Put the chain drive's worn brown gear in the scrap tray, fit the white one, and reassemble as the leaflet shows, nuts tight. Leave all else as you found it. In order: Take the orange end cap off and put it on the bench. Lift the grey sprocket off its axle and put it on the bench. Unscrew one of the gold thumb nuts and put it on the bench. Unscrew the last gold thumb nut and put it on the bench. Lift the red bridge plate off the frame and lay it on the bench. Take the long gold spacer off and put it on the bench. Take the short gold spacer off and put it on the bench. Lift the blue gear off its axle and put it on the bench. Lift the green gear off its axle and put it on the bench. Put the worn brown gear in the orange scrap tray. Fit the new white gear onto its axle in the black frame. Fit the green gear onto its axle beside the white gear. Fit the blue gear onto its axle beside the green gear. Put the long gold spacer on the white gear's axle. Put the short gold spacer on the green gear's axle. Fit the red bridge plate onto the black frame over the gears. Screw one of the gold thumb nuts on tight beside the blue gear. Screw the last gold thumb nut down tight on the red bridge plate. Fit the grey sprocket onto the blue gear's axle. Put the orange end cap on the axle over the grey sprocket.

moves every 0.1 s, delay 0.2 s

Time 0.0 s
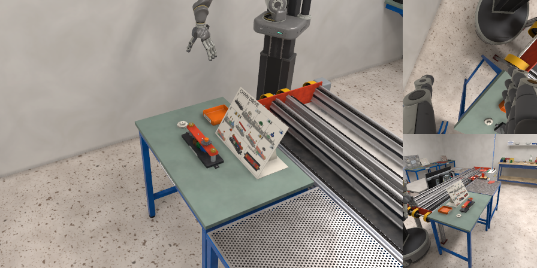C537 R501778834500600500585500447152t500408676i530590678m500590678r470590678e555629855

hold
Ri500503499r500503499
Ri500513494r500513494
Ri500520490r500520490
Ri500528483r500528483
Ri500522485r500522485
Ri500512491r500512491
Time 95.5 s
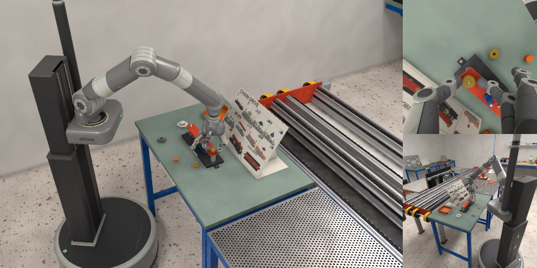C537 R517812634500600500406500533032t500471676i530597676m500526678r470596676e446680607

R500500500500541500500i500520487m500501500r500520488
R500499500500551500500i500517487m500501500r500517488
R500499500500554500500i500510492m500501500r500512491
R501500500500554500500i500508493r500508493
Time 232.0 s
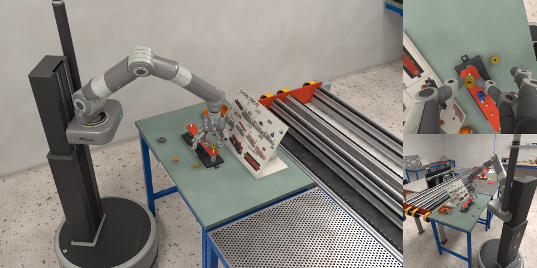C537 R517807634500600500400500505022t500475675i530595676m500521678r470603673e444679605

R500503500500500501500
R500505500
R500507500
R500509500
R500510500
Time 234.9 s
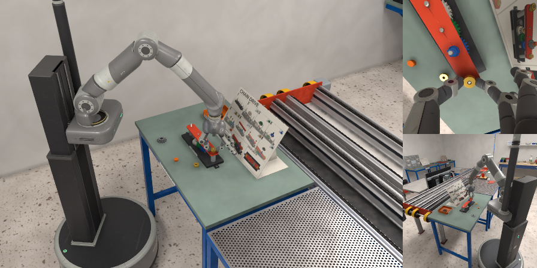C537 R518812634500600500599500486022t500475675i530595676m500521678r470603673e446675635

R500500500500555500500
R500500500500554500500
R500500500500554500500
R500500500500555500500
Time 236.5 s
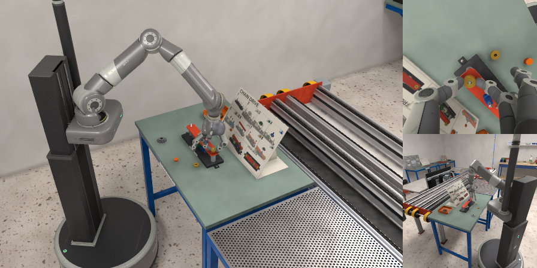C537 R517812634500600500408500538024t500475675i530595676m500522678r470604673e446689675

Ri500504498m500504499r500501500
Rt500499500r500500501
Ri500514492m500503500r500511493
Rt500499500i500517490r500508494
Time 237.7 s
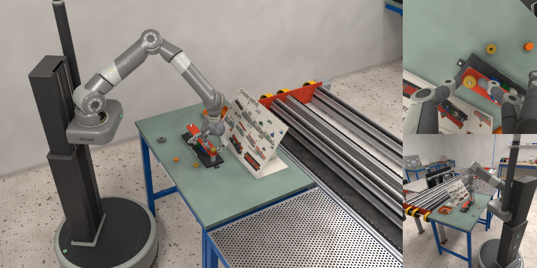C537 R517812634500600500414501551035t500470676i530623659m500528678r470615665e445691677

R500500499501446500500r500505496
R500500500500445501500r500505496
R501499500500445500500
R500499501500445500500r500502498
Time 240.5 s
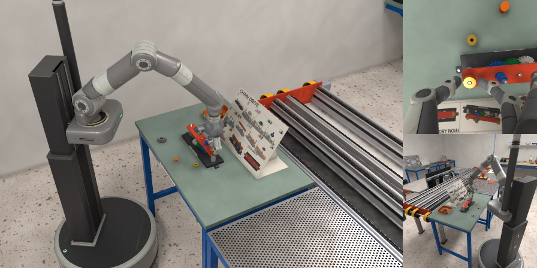C537 R517812634500600500457500590035t500470676i530624657m500528678r470622659e446678613

R500500500500448500500t500504500m500495500
R499501500500451500500t500504500m500495500e500513474
R500500500500468500500t500504500m500495500r500503497e500512475
R500500499500489500500t500499500m500495500
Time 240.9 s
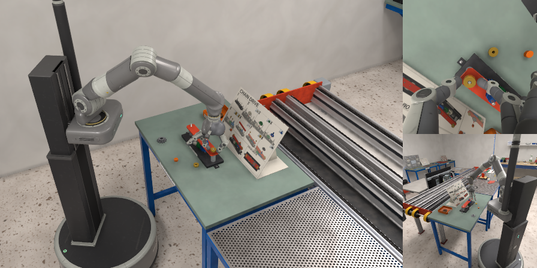C537 R517812634500600500405500531031t500471675i530624657m500525678r470622660e446680606

Rt500499500m500499500
Rt500504499i500498502m500492497r500502498
R500500500500503500500t500511497i500493506m500484494r500499501
R501500500500520500500t500515495i500493506m500478491r500495504
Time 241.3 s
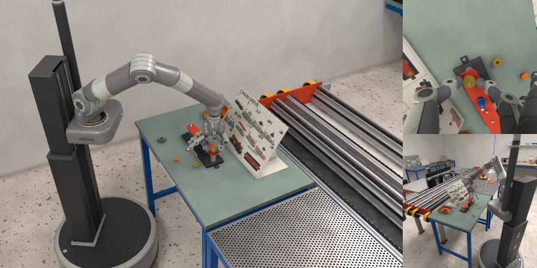C537 R517812634500600500400500502027t500472676i530624657m500522679r470621660e446684600

R501500500500541500500i500492506r500493506
R500499500500551500500t500514495i500492506r500492506
R500499500500552500500i500492506r500493505
R501500500500552500500i500492505r500495503
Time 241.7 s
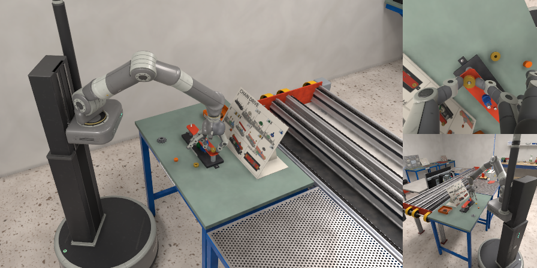C537 R517812634500600500406500533023t500475675i530617663m500520678r470616664e446682602

R500499500500552500500i500492505
R500499500500553500500t500513496i500492505m500478491r500501499
R500499500500554500500i500492505
R500499499499554500500i500492504
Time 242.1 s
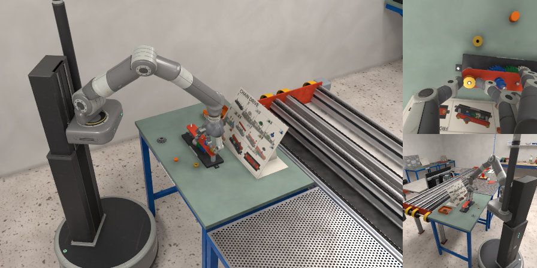C537 R517812634500600500458500591023t500475675i530607670m500521678r470604673e446679609

R500500499499555500500
R500499499500555500500
R500499499500555500500i500496501
R500500499500555500500
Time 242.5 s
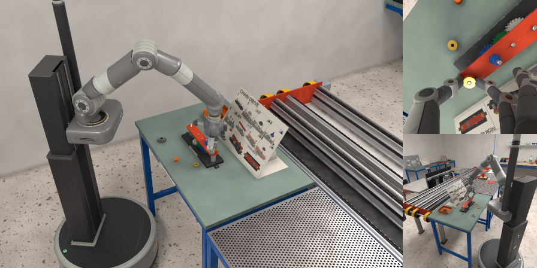C537 R518812634500600500539500592023t500475675i530598675m500521678r470603673e446677617

R500499499500554500500
R499499499500554500500
R499500499500555500500
R499500499500555500500e500499516
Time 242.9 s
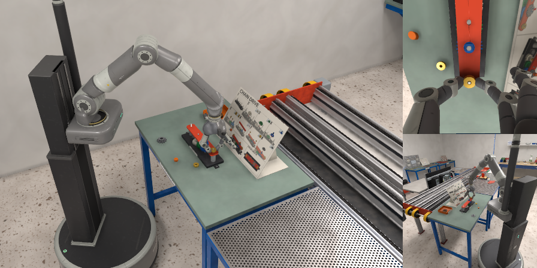C537 R518812634500600500595500532023t500475675i530594676m500521678r470603673e446675625

R499499499500554500500
R499499499500554500500
R499500500500555500500
R499500500500555501500
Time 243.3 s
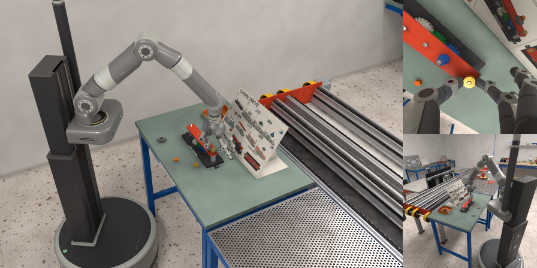C537 R518812633500600500587500450023t500475675i530594676m500520678r470603673e446675633

R499499500500554501500
R499500500500554500500
R499500500499554500500
R499499500499555500500
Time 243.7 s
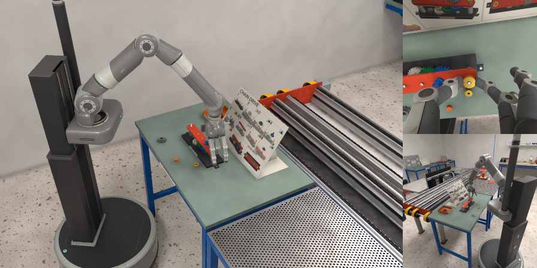C537 R518812633500600501520501402023t500475675i530594676m500520678r470603673e446676642

R499500500500555500500
R499500500500554500500
R500500500500554500500
R500500501499554500500
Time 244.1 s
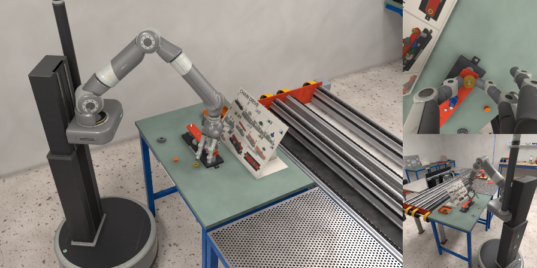C537 R517812633500600500440500420023t500475675i530594676m500520678r470603673e446678652

R500500500499555500500m500480492e499509522
R500500500500555500500t500506498m500490497r500502499
R500500500500554500500t500499500m500500501r500501500
R500499500499539500500t500498500m500501500
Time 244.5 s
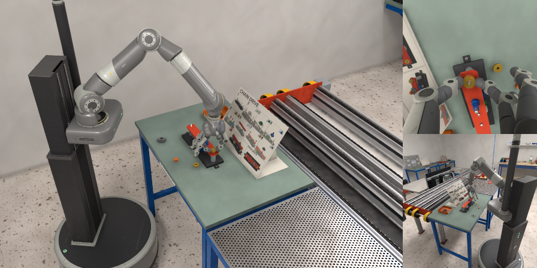C537 R517812633500600500400500491023t500475676i530594676m500520678r470603673e446681662

R500500500499517500500t500497500m500502499
Rt500496500m500503499r500499500
Ri500504498m500505500r500502499
Rt500499500i500506498m500504500
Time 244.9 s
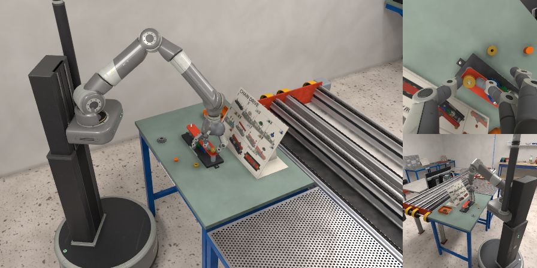C537 R517812634500600500412500547027t500472676i530594676m500523678r470603673e446685670

R500500500500485500500i500515492r500511493
R500500500500463500500i500519489r500510493
R500499499501449500500i500519488m500501500r500515489
R500499499501445500500i500515490r500510492
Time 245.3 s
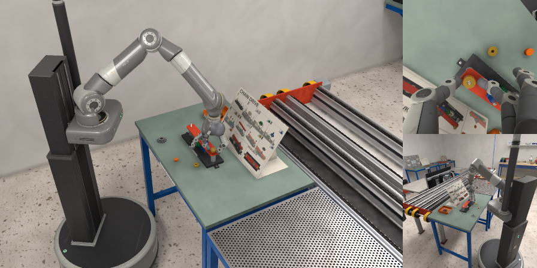C537 R517813634500600500408500538034t500470676i530601673m500527678r470607671e446685669

R500499500500445500500i500509493r500509493
R500500500500445500500i500505496r500508493
R500500500500445500500i500503497r500505496
R500500499500445500500r500503497
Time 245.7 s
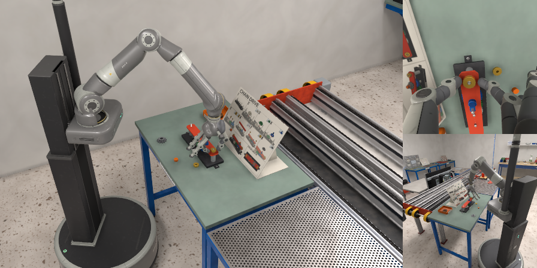C537 R517812633500600500409500459035t500470676i530621660m500528678r470619662e446680659

R500500500500446500500
R500500500501446500500r500502498
R501499500501446500500r500504496
R500499499500445500500
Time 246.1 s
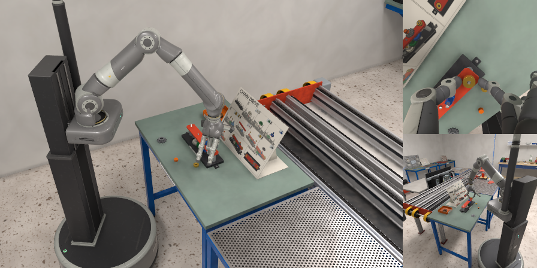C537 R517813633500600499470499404035t500470676i530624657m500528678r470622659e446677649

R500500500500445500500
R500500501500446500500
R501500500500446500500
R500500500500446501500
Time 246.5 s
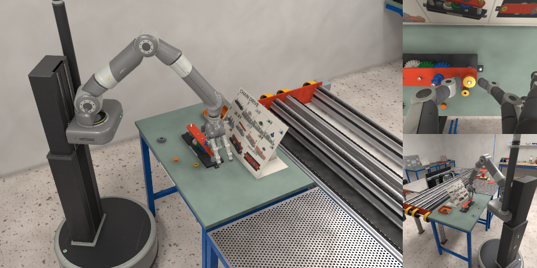C537 R518812633500600500552500415035t500470676i530624657m500528678r470622659e446675639

R500500500500445501500e500501476
R500500500500445500500
R499500500500446500500
R499500501500446500500
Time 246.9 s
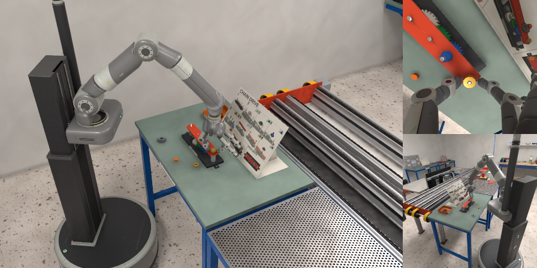C537 R518812634500600500598500482035t500470676i530624657m500528678r470622659e446675630

R500500500500446501500
R500500499500446501500
R500500500501445500500
R499500501500445500500
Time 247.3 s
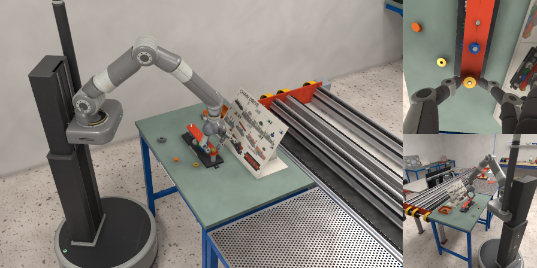C537 R518812634500600499579500562035t500470676i530624657m500528678r470622659e446676621

R499500500500446500500
R500500500500446500500
R500500499500446500500
R500500500500447500500
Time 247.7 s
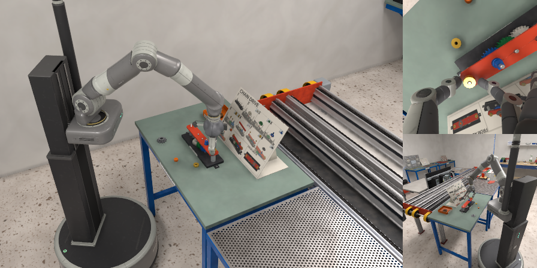C537 R517812634500600500506500600035t500470676i530624657m500528678r470622659e446678613

R500500500500448500500
R500500500500448500500
R499501500500448500500t500505500m500495500r500503497e500513476
R499501500500447501500e500525460
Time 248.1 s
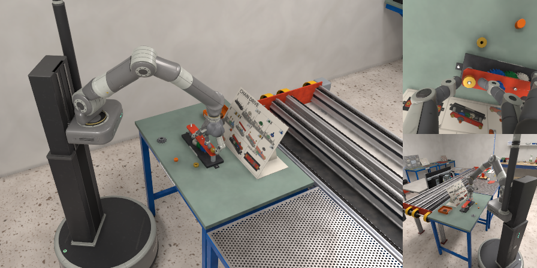C537 R517812634500600500431500572035t500470676i530624657m500528678r470622659e446681606

R500500499500456500500t500505500e500527459
R501499499500478500500t500499500m500495500r500503497
R500500501500495500500m500495500
Rm500499500
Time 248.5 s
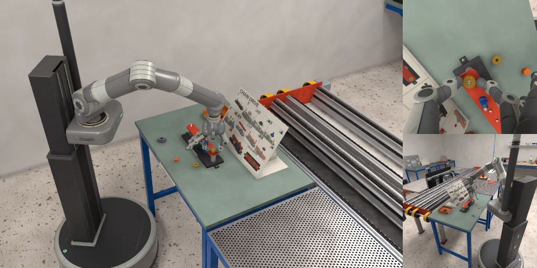C537 R517812633500600500400500504027t500473676i530624657m500524678r470621660e446689592

Rt500506498i500498502m500494497r500503497
R500500499500510500500t500509498i500493506m500490496r500498502
R500500501500530500500i500493506r500494505e500490514
R500500501500545500500t500508498i500492506m500489497r500492506e500478532
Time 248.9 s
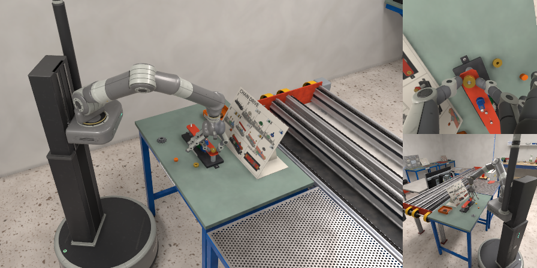C537 R517812633500600500400500500027t500472676i530624657m500522678r470620661e446690591

R500499501500550500500t500509498i500492506m500487496r500492506e500477536
R500499500500551500500t500511497i500492506m500484495r500494504
R501500500500552500500t500512496i500492505m500482493r500494504
R501500500500552500500t500514495i500492505m500479492r500495503
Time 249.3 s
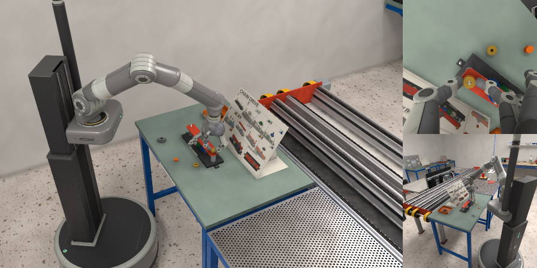C537 R517812634500600500417500556024t500474676i530615665m500521678r470613667e446683602

R500499500500552500500i500492505r500495503
R500499500500553500500i500492505r500496503
R501500500500554500500i500492504r500495502
R501500500499554500500r500498501
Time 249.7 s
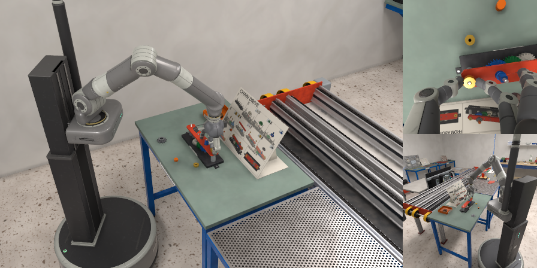C537 R517813634500600500482500598023t500475676i530606671m500521678r470606671e446680609

R501499499499554500500
R500499499500554500500i500496502r500497501
R500500499500554500500
R500500499500554500500
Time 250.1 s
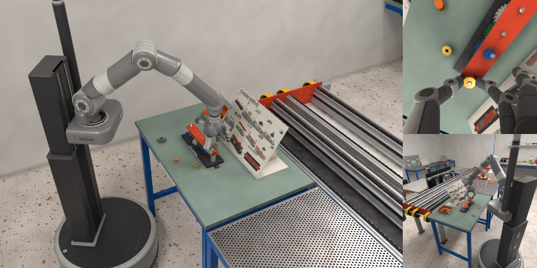C537 R518813634500600500561500579023t500475676i530598675m500521678r470603673e446677617

R500499499500554500500i500499500r500496502
R500500499500554500500
R500500499500554500500
R500499499500554500500
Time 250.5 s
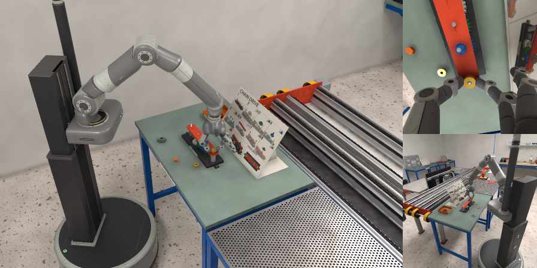C537 R518813634500600500600500508023t500475676i530594677m500521678r470598675e446676625

R499500499500554500500
R499500499500554500500
R499499499500554500500
R499500499500554501500e500501518
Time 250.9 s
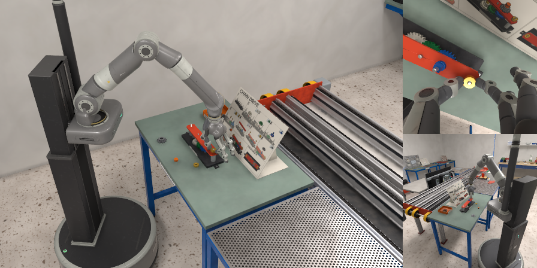C537 R518813634500600500573500431023t500475676i530594676m500521678r470596676e446675634

R499500499500554501500
R499500500499554500500
R498500500499554500500
R498500500500554500500
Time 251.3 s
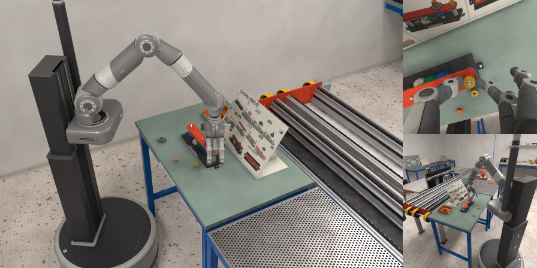C537 R518813633500600501498501400023t500475676i530594676m500521678r470596676e446676642

R499500500500554500500
R499500500500554500500
R499500501500554500500e499507520
R499500501500554500500t500511496m500485494r500499500
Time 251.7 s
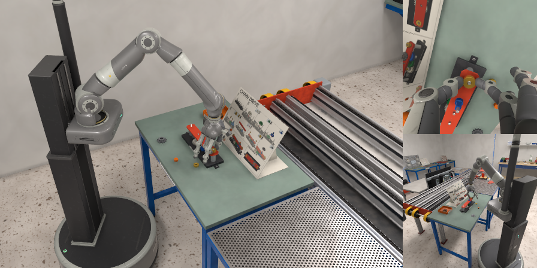C537 R518813633500600500424500435023t500475676i530594676m500521678r470596676e446678652

R500499501500554500500t500504499m500495498
R500500501499550500500t500499500m500501500r500501500
R500500500499531500500t500498500m500502500r500501500
R500500500500510500500t500496500m500502500
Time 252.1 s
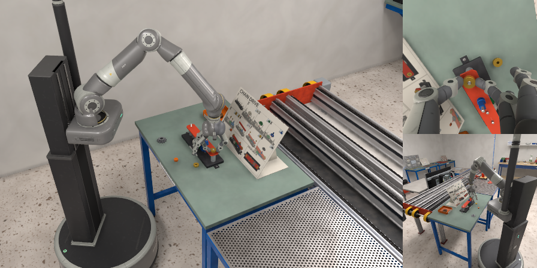C537 R517813633500600501401500512024t500474676i530594676m500521678r470595676e446681662

Rt500496500m500503500
hold
R500499500500496500500t500499500i500504498m500503500r500503498
R500500500500477500500i500515492r500515491
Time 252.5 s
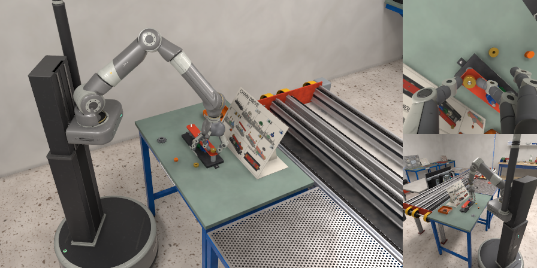C537 R517813633500600500408500539030t500471676i530594676m500524678r470596676e446683666

R500500499500456500500i500517491m500502500r500517490
R500499499500447500500i500521487r500516490
R500499500500446500500i500516488r500514490
R500500500500445500500i500512491r500512491
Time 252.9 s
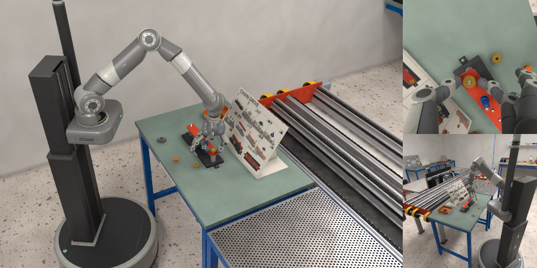C537 R517813634500600500400500505035t500470676i530606670m500527678r470608670e446681662

R500500499500446500500e501492473
R500500499500446500500i500503497r500504496
R500500499501446500500
R500500500501446500500i500501499r500501499
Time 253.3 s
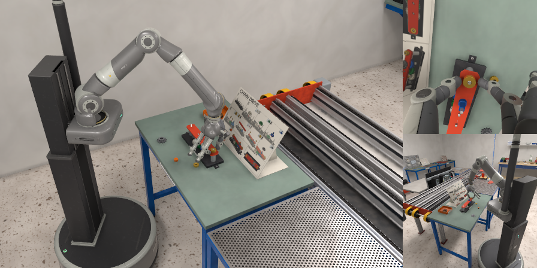C537 R517813633500600500429500429035t500470676i530624658m500528678r470623658e446677651

R500499500500446500500i500503497r500503497
R500500500500446500500i500503497r500503497
R500500500500446500500i500505496r500505496
R501500500500447500500i500503497
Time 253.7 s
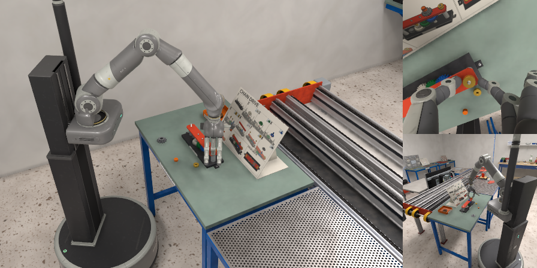C537 R517813633500600500505500400035t500470676i530621660m500528678r470621660e446675641

R500499500500447501500r500505496
R500500500500446501500i500504496r500504497
R500500500501446500500i500503497r500501498
R500500500501446500500
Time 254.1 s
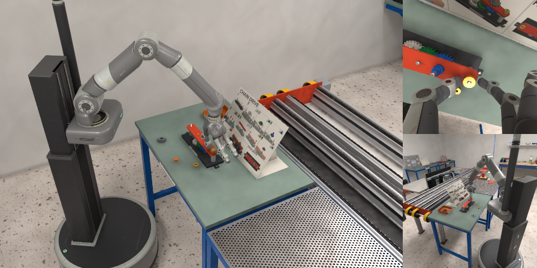C537 R518813633500600500577500437035t500470676i530621661m500528678r470623658e446675633

R500500500500446500500r500501499
R500500501500446500500i500503497r500505496
R499500501500447500500r500505496
R499500500500447500500i500503497r500502498
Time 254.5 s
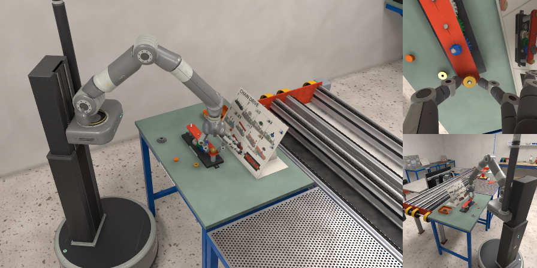C537 R518813633500600500599500515035t500470676i530619662m500528678r470621661e446676624

R500500500500446500500i500506494
R500500500500446500500r500501499
R500500500500446500500i500507494
R499500500500446500500
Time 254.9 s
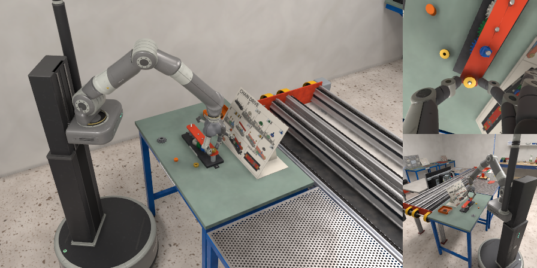C537 R518813634500600500555500583035t500470676i530618663m500528678r470623659e446677616

R500500500500446500500i500503497e500508481
R500500499500447500500i500503497
R500500499500449500500
R500500500500449500500i500505496
